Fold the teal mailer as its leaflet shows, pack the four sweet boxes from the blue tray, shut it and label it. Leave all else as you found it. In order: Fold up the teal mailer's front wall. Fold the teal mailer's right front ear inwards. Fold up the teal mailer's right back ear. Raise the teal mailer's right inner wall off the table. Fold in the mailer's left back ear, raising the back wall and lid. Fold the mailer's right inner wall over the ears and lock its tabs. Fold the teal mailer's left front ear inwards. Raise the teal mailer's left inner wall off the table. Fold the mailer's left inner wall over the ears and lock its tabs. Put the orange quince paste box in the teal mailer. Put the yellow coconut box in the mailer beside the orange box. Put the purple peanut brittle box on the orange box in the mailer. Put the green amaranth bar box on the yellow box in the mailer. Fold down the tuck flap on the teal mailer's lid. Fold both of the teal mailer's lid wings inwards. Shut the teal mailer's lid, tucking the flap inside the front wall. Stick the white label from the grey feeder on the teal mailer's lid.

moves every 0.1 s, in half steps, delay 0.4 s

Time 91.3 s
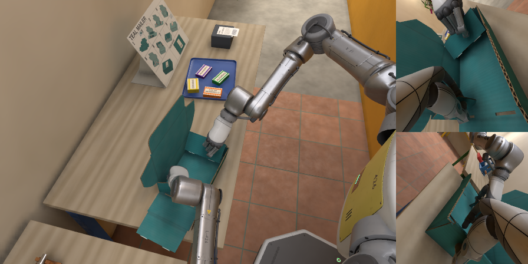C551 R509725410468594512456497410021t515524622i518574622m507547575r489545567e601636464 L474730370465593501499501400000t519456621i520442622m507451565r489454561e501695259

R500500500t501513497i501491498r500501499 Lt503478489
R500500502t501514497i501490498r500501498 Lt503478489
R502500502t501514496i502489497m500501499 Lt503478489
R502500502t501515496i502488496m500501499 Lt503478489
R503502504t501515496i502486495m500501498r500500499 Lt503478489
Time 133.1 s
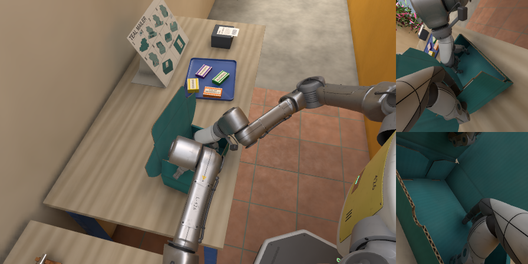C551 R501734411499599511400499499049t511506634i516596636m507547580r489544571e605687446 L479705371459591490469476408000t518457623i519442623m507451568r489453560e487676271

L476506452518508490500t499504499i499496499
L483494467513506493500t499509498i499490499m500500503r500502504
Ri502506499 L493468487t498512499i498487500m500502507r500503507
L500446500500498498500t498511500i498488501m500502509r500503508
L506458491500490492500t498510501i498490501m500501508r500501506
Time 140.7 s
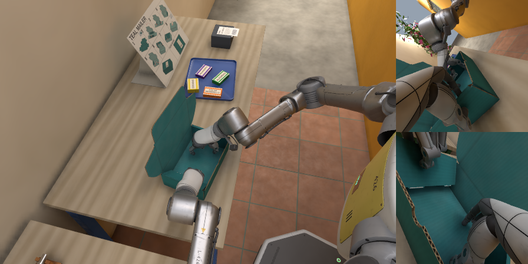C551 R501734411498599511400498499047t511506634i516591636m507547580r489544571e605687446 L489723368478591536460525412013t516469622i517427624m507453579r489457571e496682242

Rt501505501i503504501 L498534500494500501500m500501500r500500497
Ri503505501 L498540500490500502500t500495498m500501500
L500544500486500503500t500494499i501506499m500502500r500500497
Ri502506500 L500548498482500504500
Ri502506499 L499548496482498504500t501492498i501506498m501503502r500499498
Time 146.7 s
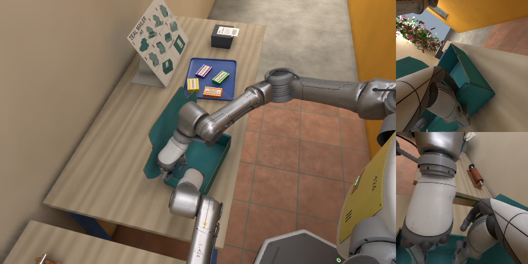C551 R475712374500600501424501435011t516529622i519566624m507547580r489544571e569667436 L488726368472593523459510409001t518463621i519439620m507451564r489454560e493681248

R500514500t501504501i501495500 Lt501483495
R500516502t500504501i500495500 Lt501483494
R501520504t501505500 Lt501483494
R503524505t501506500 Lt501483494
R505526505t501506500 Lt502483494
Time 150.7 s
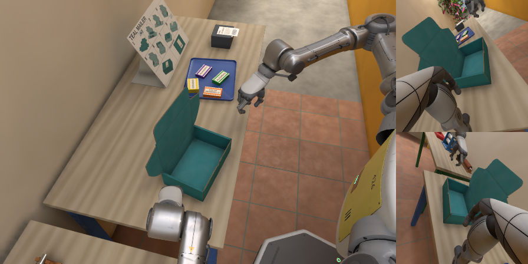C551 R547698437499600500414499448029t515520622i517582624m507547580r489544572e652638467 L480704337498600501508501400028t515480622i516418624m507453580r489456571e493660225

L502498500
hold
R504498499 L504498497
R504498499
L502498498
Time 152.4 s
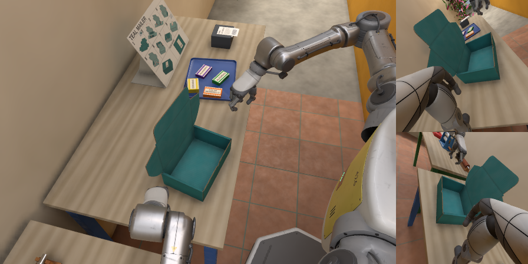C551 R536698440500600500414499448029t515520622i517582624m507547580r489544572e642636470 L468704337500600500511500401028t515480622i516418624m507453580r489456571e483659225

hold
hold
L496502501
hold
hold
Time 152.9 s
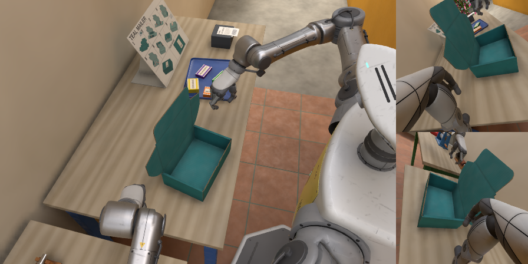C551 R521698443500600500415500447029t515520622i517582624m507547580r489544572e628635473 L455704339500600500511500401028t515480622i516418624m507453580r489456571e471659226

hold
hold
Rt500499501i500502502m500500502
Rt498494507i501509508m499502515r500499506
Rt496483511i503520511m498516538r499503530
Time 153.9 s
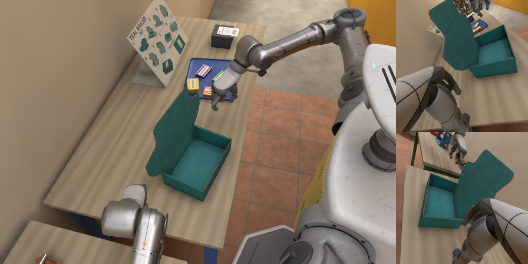C551 R522698443500600500415500447042t513513630i518593632m506549598r490542582e628636473 L455704339500600500512500401028t515480622i516418624m507453580r489456571e471659227

Rt500501500m501500500r502505499
R498502519500492500500t501507501i500499500m500495500r501496499
R494506550500478500500t502510501i500494500m500491500r500490500
R492510571500470500500t502511500i500491500m500490500r500488500
R489510576500466500500t502510500i500492499m500490500r500495500
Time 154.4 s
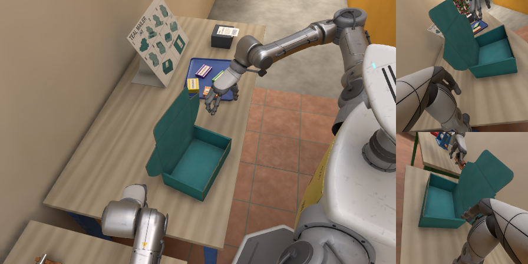C551 R522698443500600500415500447104t509490633i525611635m506612635r488610632e628636473 L455704339500600500512500401028t515480622i516418624m507453580r489456571e471659227

R489510576502466500500t501504500i500493499m500495500r500495500
R491510575502466500500t500503500i500496500m500496500r500498500
R491508575502466500500t500502500i500499500m500499500
R491508575502466500500t500508500i500498500m500498500
R491512575502466500500t500501500
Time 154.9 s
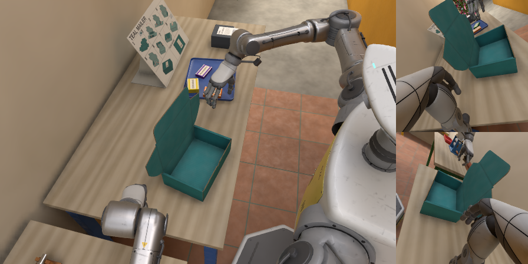C551 R520700456500600499427499431081t511503634i525602636m507600635r489598631e623638474 L455704339500600500512500401028t515480622i516418624m507453580r489456571e471659227

R489512576502466500500t500499500
R489516576504466499500
R489522576504466499500
R493532565504472497500t500499500
R495544546504480497500
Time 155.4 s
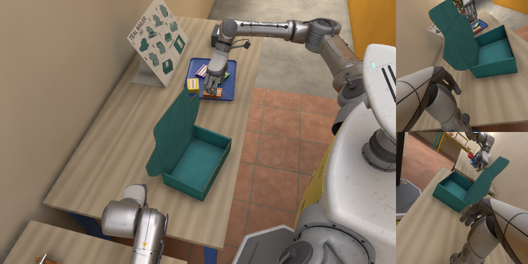C551 R517704480499600499456498410071t512509634i525596635m506596635r489597631e604647474 L455704339500600500512500401028t515480622i516418624m507453580r489456571e471659227

R499548525504488499500
R502546510
R502532502
hold
hold
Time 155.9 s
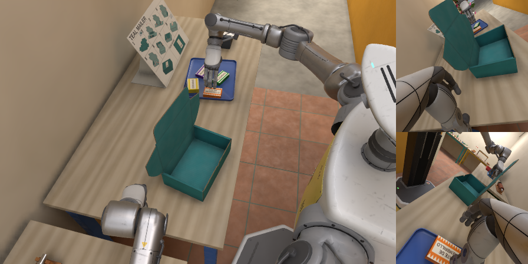C551 R514711496499600498479498402073t511507634i525596635m506596635r489597631e585650471 L455704339500600500512500401028t515480622i516418624m507453580r489456571e471659227

R504502497
R504520499
R502536502502498500500
R502538500
R502532500
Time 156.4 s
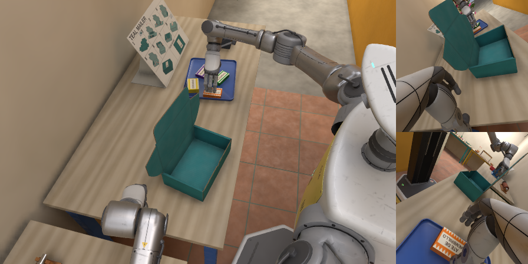C551 R514718497499600500481499402073t511507634i525596635m506596635r489597631e581653469 L455704339500600500512500401028t515480622i516418624m507453580r489456571e471659227

R502526498500500500500
R502518502
R506512517
R507506533
R503500526502500500500
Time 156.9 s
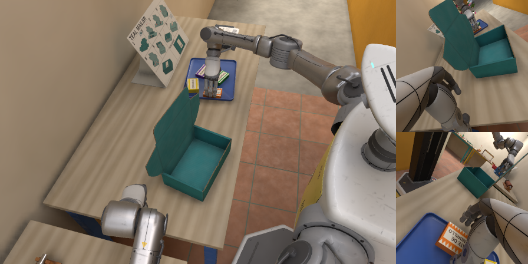C551 R514727498500600500482500402073t511507634i525596635m506596635r489597631e578657467 L455704339500600500512500401028t515480622i516418624m507453580r489456571e471659227

R505502503e424488467
R507502492e459500480
Re484502493
Re496504499
Re498504500
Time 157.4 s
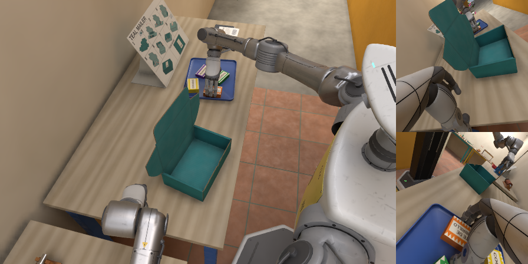C551 R515731503499600500482499402074t511507634i525596635m506596635r489597631e562655461 L455704339500600500512500401028t515480622i516418624m507453580r489456571e471659227

R505498493500500500500e499504504
Re501504504
R505496495
hold
hold
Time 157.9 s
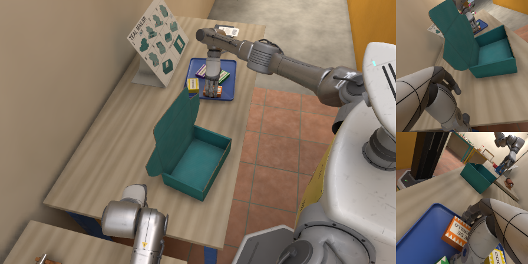C551 R515731503500600500482500402073t511507634i525596635m506596635r489597631e557655458 L455704339500600500512500401028t515480622i516418624m507453580r489456571e471658227

hold
Rt501504500i500496500m500496500r500496500e532520516
R504498491t501505500i500494500m500495500r500495500
R507498486t501505500m500495500r500495500
R507498484t501505500i500495500m500495500r500495500
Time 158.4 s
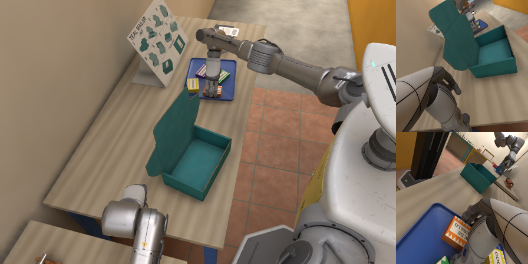C551 R515731503500600500482500402073t511507634i525596635m506596635r489597631e557655458 L455704339500600500512500401028t515480622i516418624m507453580r489456571e471658227

R507500486t501504500i500495500m500495500r500495500
R505500487t501504500i500495500m500495500r500495500
Rt501504500i500495500m500495500r500495500
R503498493t500499500i500495500m500495500r500495500
R503498493i500495500m500495500r500495500
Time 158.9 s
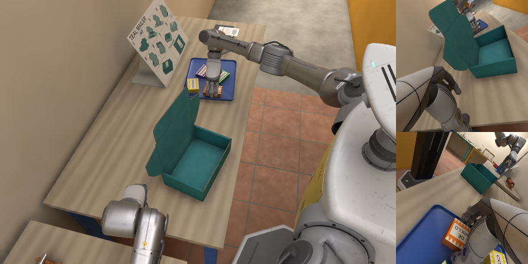C551 R516732502500600500482500402060t512513634i525589635m506589635r489590631e569661463 L456703339500600500512500401028t515480622i516418624m507453580r489456571e471659227

R503498495t500504500i500499500m500500499r500495500
Rt501511500i500499500m500501500
Rt501515499i500498500m500501500r500499500
Rt501513499i500496500m500498500r500498500
Rt501513498i500493499m500495499r500497499
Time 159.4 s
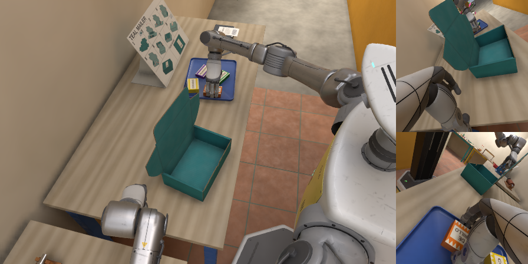C551 R516732500500600500482500402053t512513634i525582635m506582635r489582631e573663464 L455704339500600500512500401028t515480622i516418624m507453580r489456571e471659227

Rt501512498
Rt501512498
R504480497t501512498
R504450497t501512499r500498500
R503422495t501512499e529472521
R506404489t501512499e534466526
R513406473500502500500t501512498e554474523
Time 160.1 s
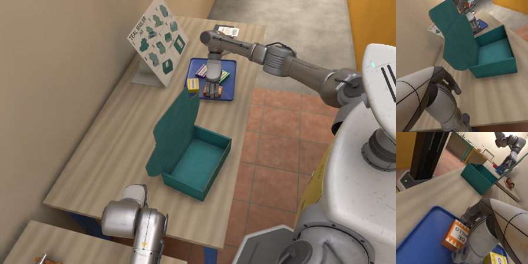C551 R516732500500600500482500402050t513517634i525583635m506583635r489582631e573663463 L455704339500600500512500401028t515480622i516418624m507453580r489456571e471659227

R524422448498506500500t501512498
R535446425498508500500t501512498
R541468412498508500500t501512499
R542482405498508500500t501512499
R541490402496510501500t501512499
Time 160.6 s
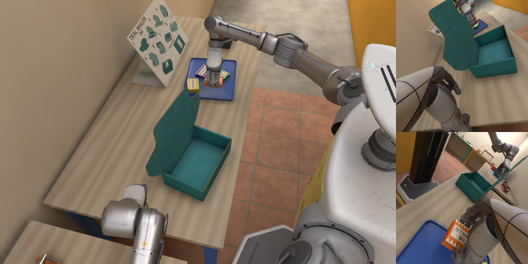C551 R517713498500600501482501402050t513517634i525582635m506583635r489582631e585657469 L455704339500600500511500401028t515480622i516418624m507453580r489456571e471659227

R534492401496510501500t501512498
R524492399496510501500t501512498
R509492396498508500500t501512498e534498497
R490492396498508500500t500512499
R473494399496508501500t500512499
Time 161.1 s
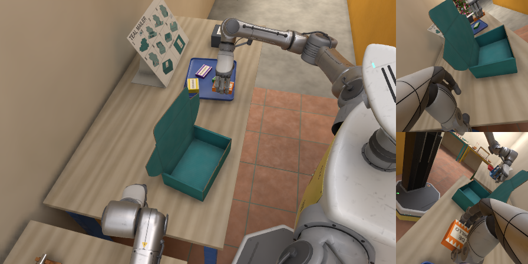C551 R527704475500600502474502403050t513517634i525582635m506583635r489582631e612657472 L455704339500600500512500401028t515480622i516418624m507453580r489456571e471659227

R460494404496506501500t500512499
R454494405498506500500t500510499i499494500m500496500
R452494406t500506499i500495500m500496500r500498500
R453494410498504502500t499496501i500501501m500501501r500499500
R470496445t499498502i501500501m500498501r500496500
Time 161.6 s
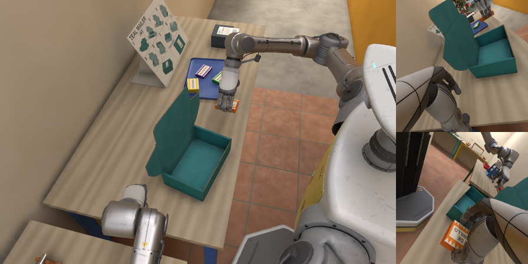C551 R526703445501600501466501406039t514525633i525578635m506580634r489581631e616660471 L455704339500600500512500401028t515480622i516418624m507453580r489456571e471659227

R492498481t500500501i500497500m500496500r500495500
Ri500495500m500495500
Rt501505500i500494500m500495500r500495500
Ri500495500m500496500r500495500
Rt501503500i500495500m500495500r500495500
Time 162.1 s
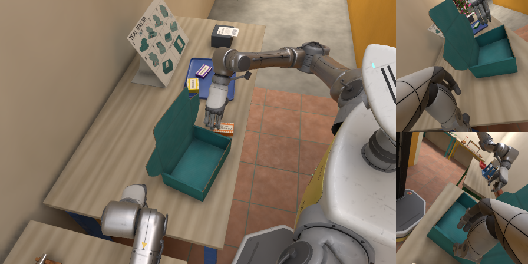C551 R515702425501600501463501407034t515527634i525576636m506578635r489579631e605665469 L455704339500600500511500401028t515480622i516418624m507453580r489456571e471659227

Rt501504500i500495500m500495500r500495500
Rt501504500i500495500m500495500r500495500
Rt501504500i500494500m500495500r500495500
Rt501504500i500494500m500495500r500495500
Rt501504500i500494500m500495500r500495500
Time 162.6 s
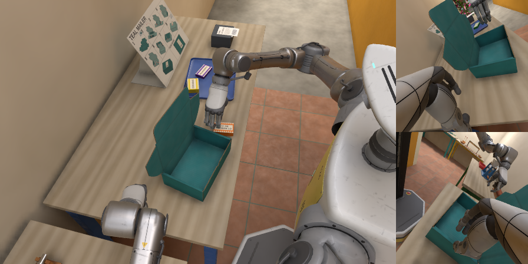C551 R515702425500600500463500407020t516532634i525567635m506570635r489570631e605665469 L455704339500600500512500401028t515480622i516418624m507453580r489456571e471659227

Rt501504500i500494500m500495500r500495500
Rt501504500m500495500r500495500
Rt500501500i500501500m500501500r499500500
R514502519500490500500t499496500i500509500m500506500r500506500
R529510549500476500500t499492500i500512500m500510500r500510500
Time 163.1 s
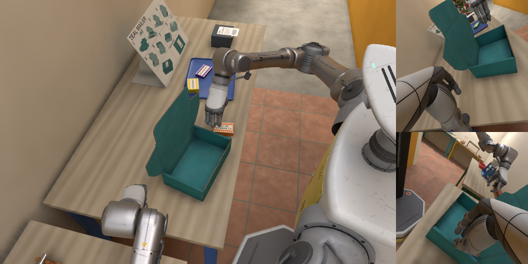C551 R515702425500600500463500407006t517538634i525559636m506562635r489562631e605665469 L455704339500600500512500401028t515480622i516418624m507453580r489456571e471659227

R537520568500468500500t498489500i500515500m500511500r500510500
R539530571500466500500t498489500i500512500m500511500r500511500
R531544553500474500500t498489500i500511500m500511500r500511500
R518558527502488498500t498489500i500510500m500511500r500511500
R508558509502496498500t498489500i500511500m500511500r500511500
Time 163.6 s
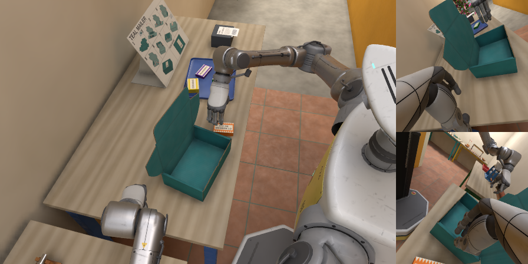C551 R518703430500600500471500404010t516538634i525563636m506564635r489565631e607664470 L455704339500600500512500401028t515480622i516418624m507453580r489456571e471659227

R502548502502498500500t498489500i500511500m500511500r500511500
R502528500t498489500i500511500m500510500r500511500
Rt498489500i500511500m500510500r500511500
R502500498
hold
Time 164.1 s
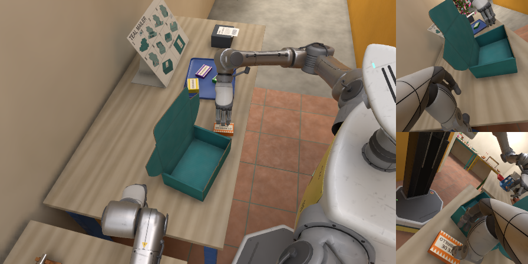C551 R524716442500600499489499401045t514520634i525581636m506582635r489582631e610667469 L455704339500600500512500401028t515480622i516418624m507453580r489456571e471659227

hold
hold
hold
R500496500
hold
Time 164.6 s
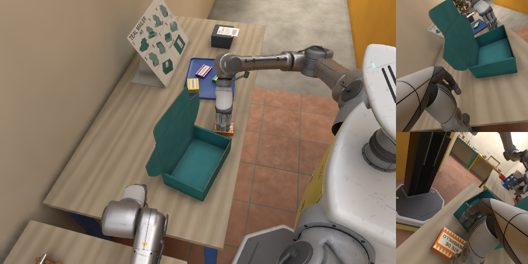C551 R524720442500600500490500401073t511506634i525596636m506595635r489596631e610668468 L455704339500600500512500401028t515480622i516418624m507453580r489456571e471659227

hold
R502524498
R501548496500498500500
R501550496
R502542498
R502532498
R504524499
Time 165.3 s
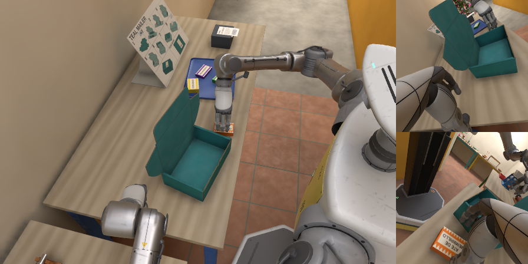C551 R524722442500600500489500401074t511506634i525596636m506595635r489596631e609669468 L455704339500600500512500401028t515480622i516418624m507453580r489456571e471659227

R504512499
hold
hold
Rm500498500r500498500
Rt501503500i500497500m500495500r500495500
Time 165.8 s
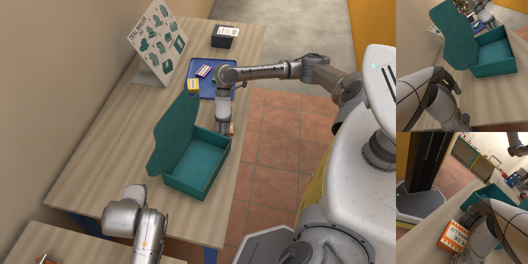C551 R524733442500600500490500400074t511506634i525596636m506595635r489596631e609675465 L455704339500600500512500401028t515480622i516418624m507453580r489456571e471659227

hold
Rm500495500r500495500
Rt501503500i500497500m500495500r500495500
Rm500495500r500495500
Rt501503500i500497500m500495500r500495500
Rt501503500i500496500m500495500r500495500
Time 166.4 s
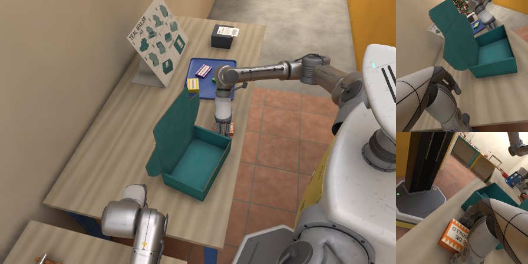C551 R524733442500600500490500400068t512508634i525593636m506591635r489592631e609675465 L455704339500600500512500401028t515480622i516418624m507453580r489456571e471659227

Rt501504500m500495500r500495500
Rt500499500i500496500m500495500r500495500
Ri500495500m500495500r500495500
Ri500495500m500500499r500495500
R500500500i500494500m500501500r500495500
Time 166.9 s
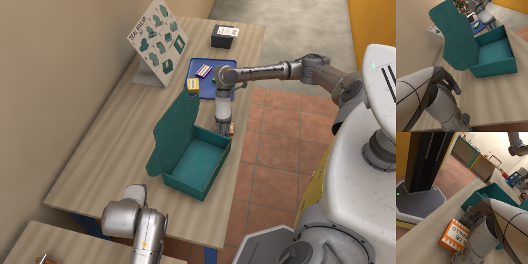C551 R524733442500600500490500400058t512512634i525589636m506583635r489584631e609675465 L455704339500600500512500401028t515480622i516418624m507453580r489456571e471659227

Ri500494500m500502500r500499500
Ri500493500
Ri500493500
Rt500505500i500497499m500499500r500499500
Rt501510500i499497499m500497500
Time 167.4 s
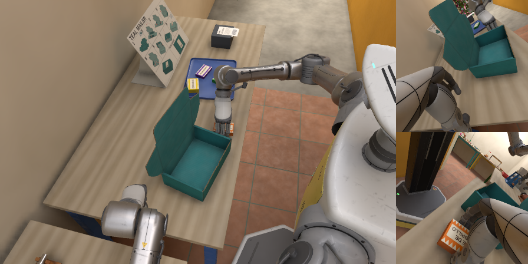C551 R524733442500600500490500400055t512510634i525581636m506581635r489578632e609675465 L455704339500600500512500401028t515480622i516418624m507453580r489456571e471659227

Rt501515499i499495498m500496499r500498499
Rt501513499
Rt501514499i499490498m500496499r500497499
Rt501513499r500498500
Rt500513499
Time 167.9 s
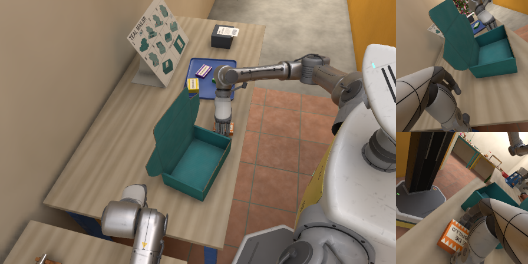C551 R524733442500600500490500400052t512511634i525578636m506580635r489578632e609675465 L455704339500600500512500401028t515480622i516418624m507453580r489456571e471659227

Rt500513499
Rt500513499
R502492500t500513499r500498499
R502464500t500513499
R502434500t500513499
R502410502t500513499
R506398507500502500500t500513499r500499500
R516406529500508500500t500513499
R526424548500516500500t500513499
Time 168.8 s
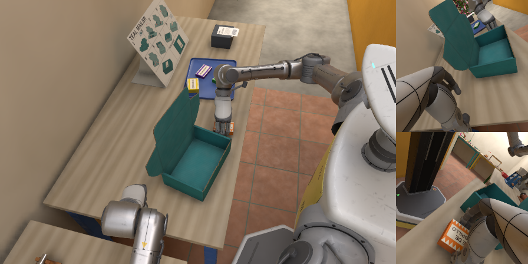C551 R524730442500600500490500400050t512512634i525577635m506578635r489577631e609674466 L455704339500600500512500401028t515480622i516418624m507453580r489456571e471659227

R523448542498524500500t500513499
R510472518498528500500t500513499
R484486471500522498500t500513499
R458490427502514500500t500513499
R448492407502508500500t499513499
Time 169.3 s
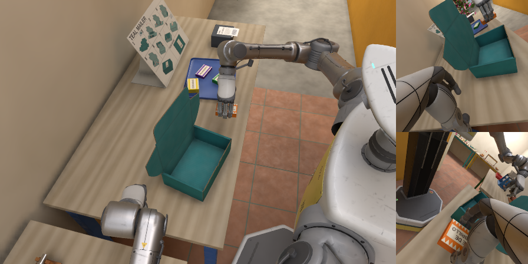C551 R528705449500600501482501402050t512512634i525577635m506578635r489578631e616659471 L455704339500600500511500401028t515480622i516418624m507453580r489456571e471659227

R447494405500506500500t499513499i500491499
R450494406498506502500t499513499
R450492408498506502500t499513499
R450492408500506502500t499513499
R450494406500508502500t499513499
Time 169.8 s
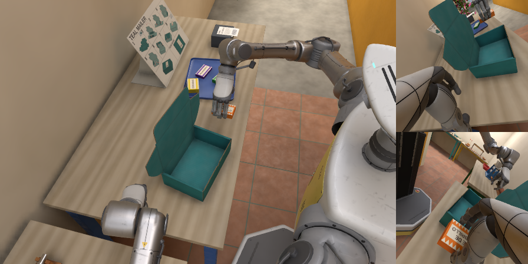C551 R521703438501600501467501406050t512512634i525577635m506578635r489578631e611662471 L455704339500600500512500401028t515480622i516418624m507453580r489456571e471659227

R450494406500508502500t499513499
R452496406498506502500t499513499
R452506408498506500500t499513499
R454522416500506502500t499513499
R463552432500504502500t499513499i499491498
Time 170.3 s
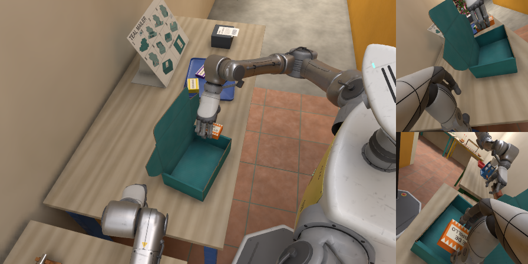C551 R507701413501600500461501408050t512512634i525577636m506578635r489578631e593669466 L455704339500600500512500401028t515480622i516418624m507453580r489456571e471659227

R478576454498504502500t499513499
R491586477t499513499
R499584494t499513499m500498500
R502574502t499513499
R505560503t499513499
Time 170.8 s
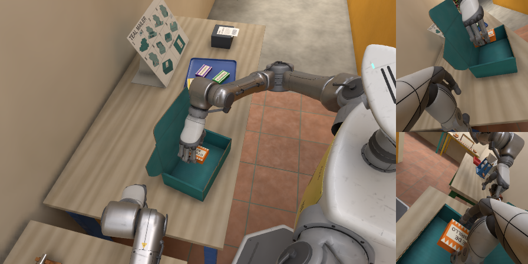C551 R493707390501600500456501410050t512512634i525577636m506578635r489578631e574678457 L455704339500600500512500401028t515480622i516418624m507453580r489456571e471659227

R504544501t499513498
R504532499t499513498
R502514500t499513499
Rt499513499
Rt499513499
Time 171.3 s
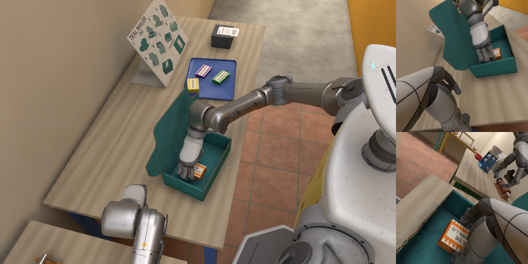C551 R492728387500600500455500411050t512512634i525577636m507578635r489578631e577688450 L455704339500600500512500401028t515480622i516418624m507453580r489456571e471659227

R502498502t499514499
Rt499514499
Rt499514499
Rt499513499
R504498501t499513499
Rt499514499
R502498502t499514499
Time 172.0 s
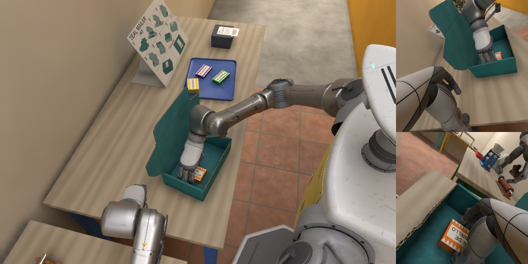C551 R492732387500600500455500411050t512512634i525577636m507578635r489578631e578690449 L455704339500600500512500401028t515480622i516418624m507453580r489456571e471659227

Rt499513499
Rt499513499
Rt499513499i499492498
Rt499506500i499496500m500499500r500499500
Rt500499500i500500501m500501500r500501500
Ri500501500
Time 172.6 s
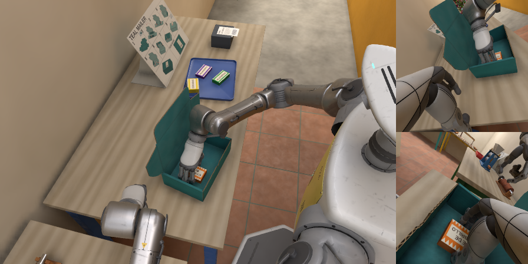C551 R492733387500600500455500411050t512512634i525577636m507578635r489578631e578690450 L455704339500600500512500401028t515480622i516418624m507453580r489456571e471659227

Rm500501500r500501500
Rt500500499i500501499m500501500r500501500
Rt500499500i500501500m500502500r500502500
Rt499496500i500506500m500506500r500506500
Rt499494500i500511499m500512499r500512500
Rt499494500i500514499m500513500r500513500
Rt500497500
Rt500501500
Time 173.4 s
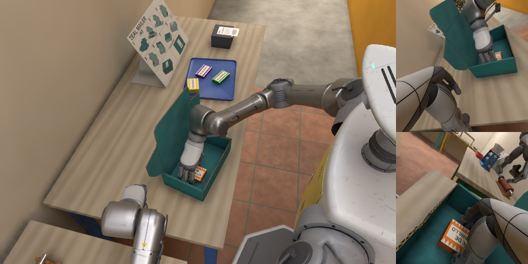C551 R492732387500600500455500411057t512508634i525581636m507582636r489581631e578690450 L455704339500600500512500401028t515480622i516418624m507453580r489456571e471659227

Rt500503500r500502500
R502474500r500501500
R502438500t500503500i499500500
R505410503
R508398509500502500500r500501500
